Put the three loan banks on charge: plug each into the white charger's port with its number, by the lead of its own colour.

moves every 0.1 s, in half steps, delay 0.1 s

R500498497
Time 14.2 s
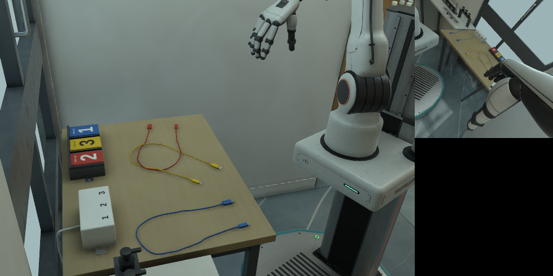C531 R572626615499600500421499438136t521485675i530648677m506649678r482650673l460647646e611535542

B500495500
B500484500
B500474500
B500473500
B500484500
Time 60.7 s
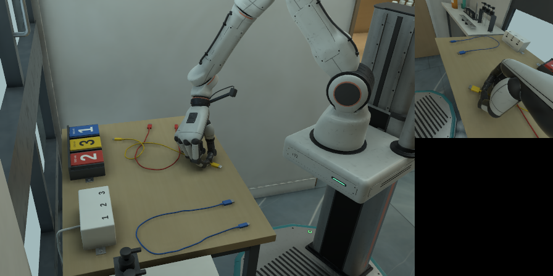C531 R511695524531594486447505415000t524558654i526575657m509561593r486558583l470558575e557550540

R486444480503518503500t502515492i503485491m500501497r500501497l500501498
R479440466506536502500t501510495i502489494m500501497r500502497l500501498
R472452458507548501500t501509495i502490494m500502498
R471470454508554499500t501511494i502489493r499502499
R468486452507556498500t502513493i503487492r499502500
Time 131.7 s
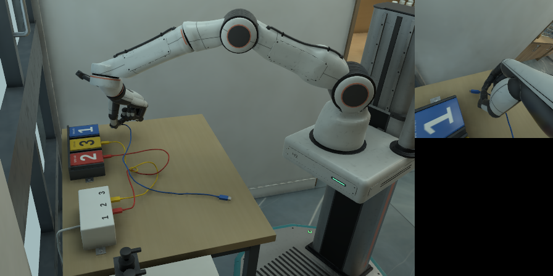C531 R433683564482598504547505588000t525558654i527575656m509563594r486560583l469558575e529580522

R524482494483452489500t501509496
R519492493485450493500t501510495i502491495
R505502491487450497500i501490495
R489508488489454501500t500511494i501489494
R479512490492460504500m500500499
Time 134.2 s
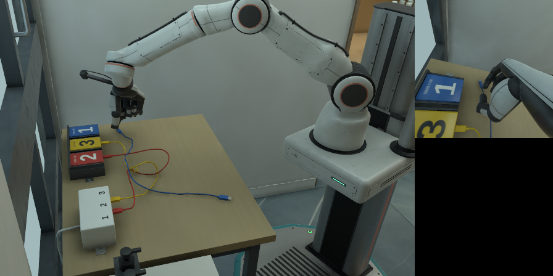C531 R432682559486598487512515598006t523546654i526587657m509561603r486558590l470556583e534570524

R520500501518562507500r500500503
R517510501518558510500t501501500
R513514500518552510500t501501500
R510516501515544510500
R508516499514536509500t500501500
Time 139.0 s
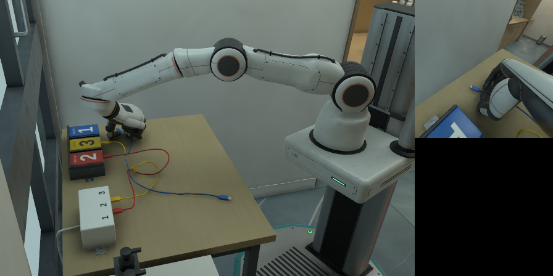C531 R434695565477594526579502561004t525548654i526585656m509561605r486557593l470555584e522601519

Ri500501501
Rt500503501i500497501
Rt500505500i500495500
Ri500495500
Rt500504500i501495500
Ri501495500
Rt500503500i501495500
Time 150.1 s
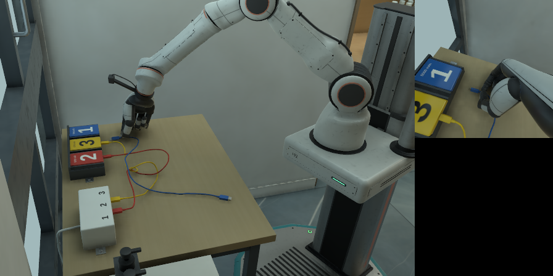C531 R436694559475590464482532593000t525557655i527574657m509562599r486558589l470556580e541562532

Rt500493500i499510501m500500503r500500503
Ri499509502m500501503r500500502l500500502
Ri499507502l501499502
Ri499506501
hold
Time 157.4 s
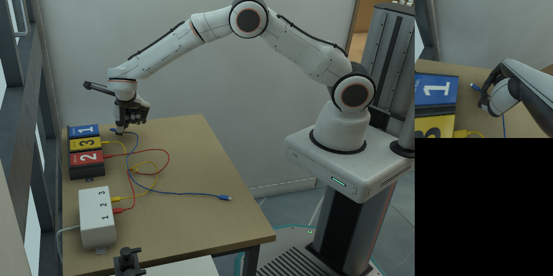C531 R435688560484599494515508599000t525559655i526575657m510564589r485561579l469560572e534571522

R500490500495476496500t502514492i503486491
R502490501497476497500t502516491i503484490
R502488501497476497500t503518490i504482489
R499486502496476499500t502519488i503481487
R497490500495476496500
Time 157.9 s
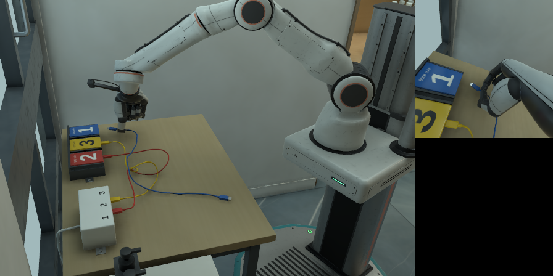C531 R434686560490599487492512599000t525559655i528575658m510564589r485561579l469560572e537566524

R497490500495476496500t502518490i503482489
R491490498497478497500t503519488i504481487
R488494495498478499500t502518490i503482489
R485498493500482500500t503519488i504481487
R484498494499488502500t503518490i504482489
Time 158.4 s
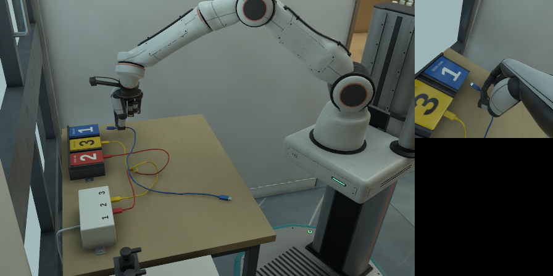C531 R432685559496598483471515594000t525559655i526575657m510564589r485561579l469560572e538565526

R488498495499494502500t503517490i504483489
Rt502513493i503487492m500501499r500501499
R504498498t501509495i502490494
hold
Rm500500501
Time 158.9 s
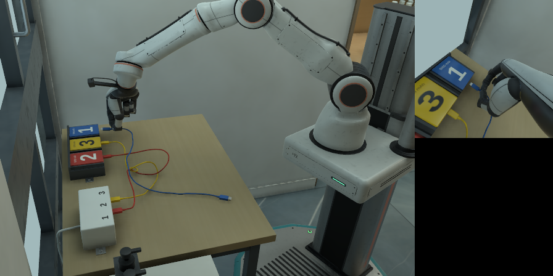C531 R430685558497598482465516592000t526558655i529575658m510565588r486562579l469560572e537566527

Rr500500501
hold
hold
R502498501497500497500
R500498503494500495500
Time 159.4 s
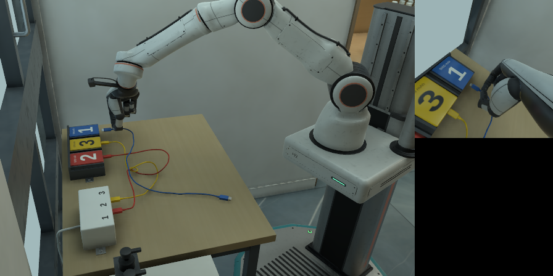C531 R430685558497598482465516592000t525558655i526575658m510565589r486561579l469559572e537566527

R499498504490500494500
R500498503486500491500
R499496504485500490500t501511494i502489494
R499498504485500490500t502513493i503487492
R499498504486500491500t502514492i503486491
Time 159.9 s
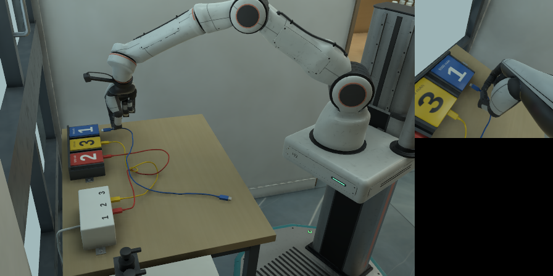C531 R430685558505596471467529590000t525558655i526575658m510565589r486561579l469559572e535571530

R500498503485500493500t501516491i502484490
R500498503485502493500t500515492i500485491r500500499
R500498503486502491500t501516491i502484490
R497498500490500494500t502518489i503482488
R497498500493500496500t503520488i504481487
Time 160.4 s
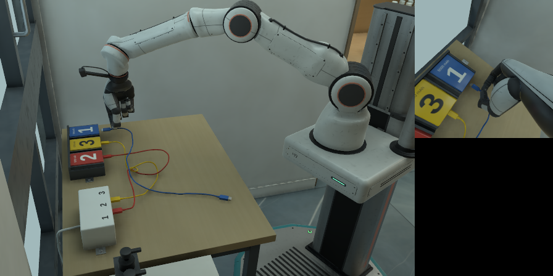C531 R429685558512591460471542586000t525558655i526574658m510565589r486561579l469559572e531578534

Rt503518490i504483489
Rt502514493i503487492m500500499r499501499
Rt501510494i502490494l500501500
hold
Rt499510494
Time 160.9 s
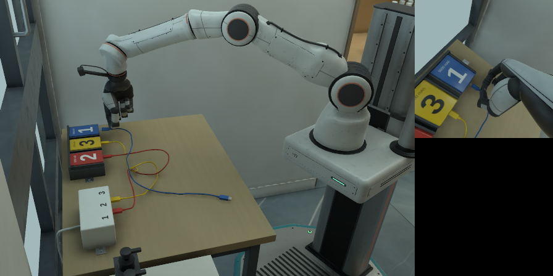C531 R429685558513589457472545585000t525558656i528575658m510565588r485562579l468560571e530581535

Rm500500501l501499501
Rr500499500
hold
R501496498504500501500
R501496498506500502500
R503496497507500504500
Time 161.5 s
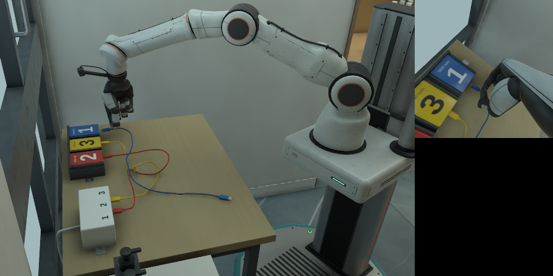C531 R429685558513590459471543586000t525558655i526574658m510565589r485561579l469559572e530581535

R504496498510500503500
R504496498512502505500
R504496498513502506500
R504496498513502506500
R503496497513500503500
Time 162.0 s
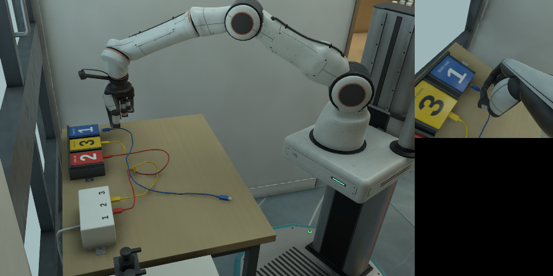C531 R429685558509594468471533590000t525558655i526574658m510565589r485561579l469559572e532576532

R504496498513500503500
R504496498512502505500
R504496495513502506500
R504498495513500503500
R503496497513500503500t501511494i502489493
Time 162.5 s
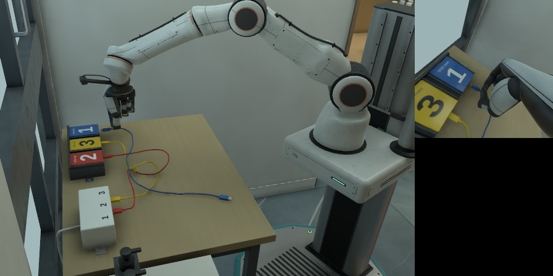C531 R429685558505598479471521593000t525558655i526574658m510565589r485561579l469559572e534572528

R504498498512502505500t501510494i502490494
R504498498512502505500
R504496498513502503500
R503496497515502504500
R504496495512500505500
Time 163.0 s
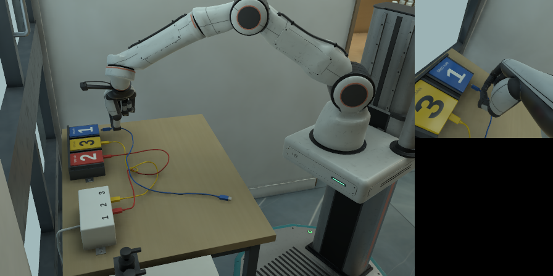C531 R429684559501600491472509595000t525558655i526574658m510565589r485561579l469559572e534570524

R504498495510500503500t501511494i502489493
R503496500510502503500t501510494i502490494
hold
R504498498504500501500
Rt501510495
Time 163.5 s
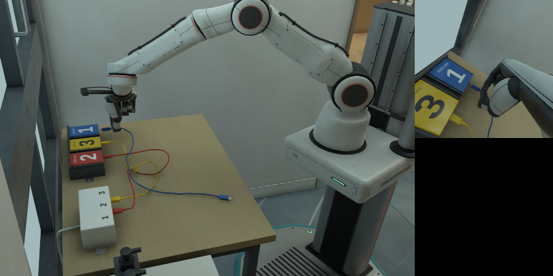C531 R429684559498600499472501596000t525558655i526574658m510565589r485561579l469559572e535569522

hold
hold
R507498501499508502500
R513498503500516503500
R517496504500522503500
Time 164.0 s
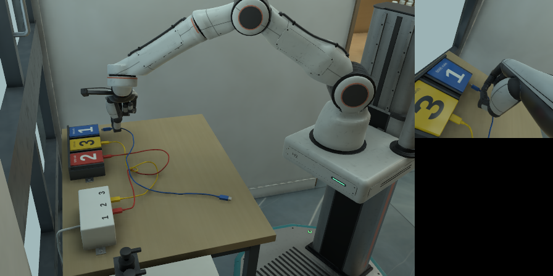C531 R430684559497600499476500597000t525558655i526574658m510565589r485561579l469559572e534569521

R520496504500528503500
R520498504499530504500t501511494i502489494
R517502504500530503500t502513493i503487492
R512502505500530503500t502515492i503486491
R507504504500530503500t501517491i502484490
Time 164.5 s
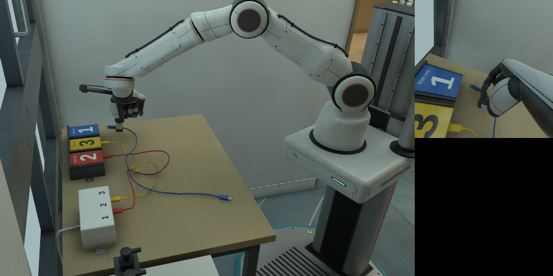C531 R434685560494600500502500600000t526558656i529574658m510565589r485561579l469559572e533571521

R507506504500530503500t501519489i501482488
R507506504500530503500t502520488i503481487
R507506504500530503500
R506506502500530503500
R507506504502530501500
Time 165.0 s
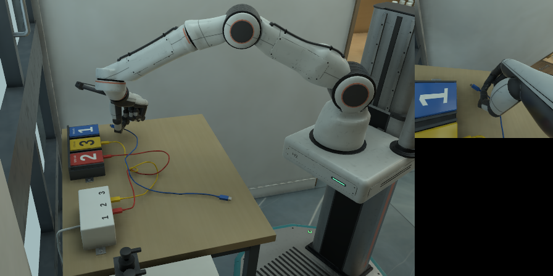C531 R435687561491600503531500595000t524558655i526574657m510565589r485561579l469559572e529578520

R507504504503530503500
R507504504502530504500
R506506502500530503500
R505508504502528501500
R505508504502526501500
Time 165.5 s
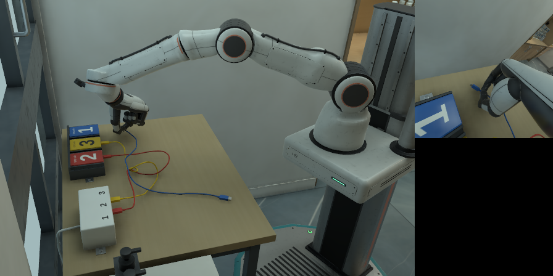C531 R436689562490599507557500582000t524559655i526574657m510565589r485561579l469559572e525588521

R506510502502518501500
R505514504502510501500
R503516500
R500512497499502502500t502516491i503484490r500501500
R498506493t502512493i503488493m500500498r500501499l500501499
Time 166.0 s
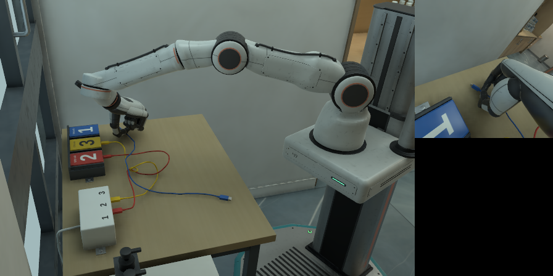C531 R436693563490599509566500575000t524559655i526574657m510565589r485561579l469559572e523597522

R495500493t501510494i502490494m500500499
R497496495l501500500
hold
Rm499499501
Rr500500501
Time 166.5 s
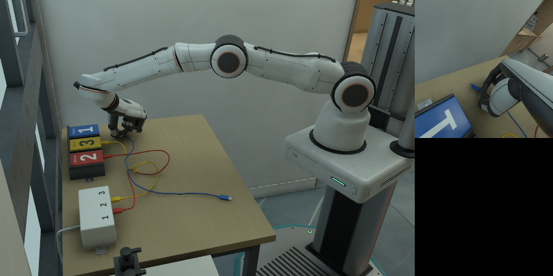C531 R435693562489599509567500575000t525558655i527574658m510565588r486562578l469560571e522600521

Rm500500501
R503498500498498499500
R504500501497494495500
R503500503494492492500
R503500503491490489500
R505500504491488489500
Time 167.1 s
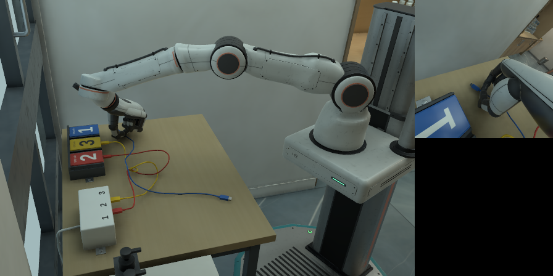C531 R436694562493600506564500577000t525558655i527574658m509564589r486562579l469560572e522601522

R505502504492488491500
R505500507495488493500
R506498508498488496500
R508498509500488500500
R508498509500486500500t501511494i501489494
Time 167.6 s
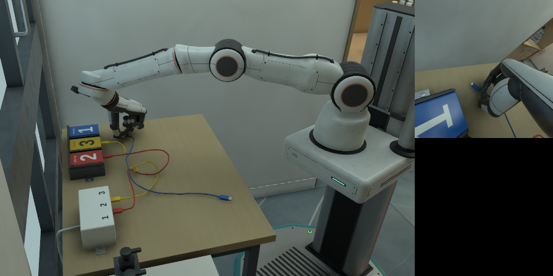C531 R437694563501600499555500584000t525558655i527574658m509564589r486562579l469560572e522603524

R508496509500488500500
R508496506500492500500t502513493i503488493
R505498504500496500500t502515492i503486491
Rt501511494i501489493m500500499r500500499
Rt499510494i499490494
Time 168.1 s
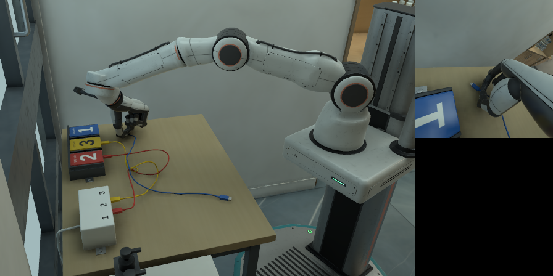C531 R438694565501600499547500588000t526558656i529574658m509564589r486562579l469560572e524596524

hold
Rm500500501
R503494500500494500500
R503488500499480502500
R500480497495470503500t501511494r499500500
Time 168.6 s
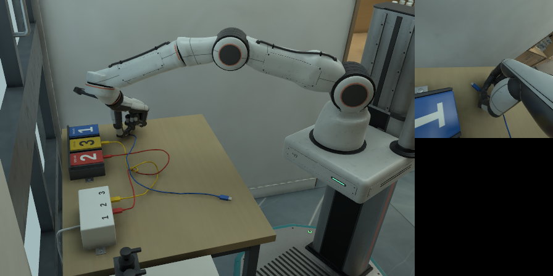C531 R438694565501600499545500589000t524558655i526574658m509564589r486561579l469560572e524595524

R497474497490466505500t502513493i503488493
R495472496486466507500t502515492i503486491
R492472494484468507500t501517490i502484489
R486474491481468507500t501519489i501482488
R485480490481470504500t502520488i503481487
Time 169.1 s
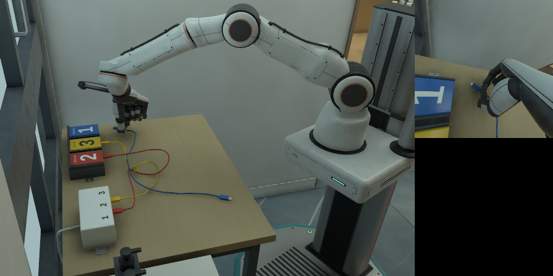C531 R436689564498599489516511598000t525558655i528574657m509564589r485561579l469560572e530578525

R484482491479470503500
R482486490479470503500
R484488491479470500500
R488494492477470499500
R490496494479472498500
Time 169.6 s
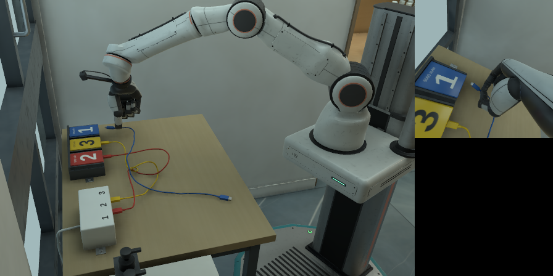C531 R431685560503596471487529595000t524558655i526574657m509564589r485561579l469560572e533574530

R491496498479474498500
R490496497481480497500
R491498498490490499500
R493498496i504482488
R495498496t502515491i503486491m500500499
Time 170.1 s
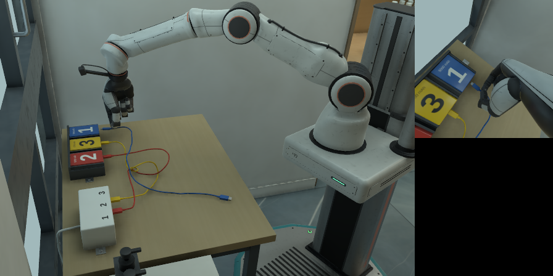C531 R429684558513590458470544585000t524558655i526574657m509564589r485561579l469560572e531580535

R494498498t501511494i502490494m500500498r500501499l500501499
R494498498t501510494m500500499
R494498498l501500500
R493496496t501512493i502489493m500500501l501499501
R491496495t502514492i503487492r500499501
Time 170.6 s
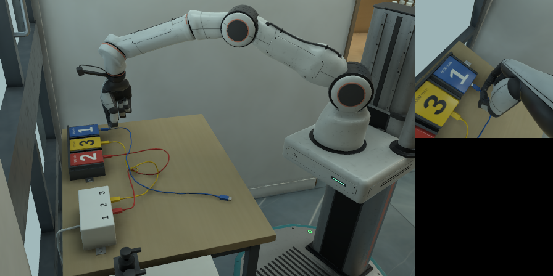C531 R427685558513590457470544584000t524558656i526574658m510564588r485562578l468560571e530582535

Rt502516491i503485490
Rt502518490i503483489
Rt501519488i501482488
Rt501516490i501484490r500501499
Rt501512493i502488493m500500499r500501498l500501499
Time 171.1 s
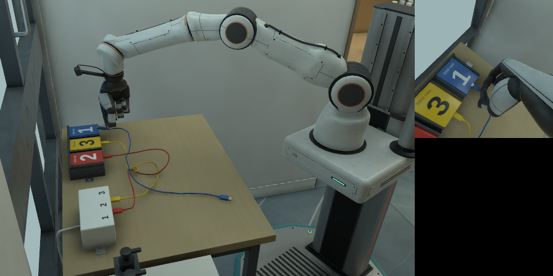C531 R425684557512590457470544584000t524559655i527574657m510564588r486561579l468559572e529584535

Rt501510494i502490494r500501499
Rl501500500
Rm500500501
R507496501
R512496502r500499500
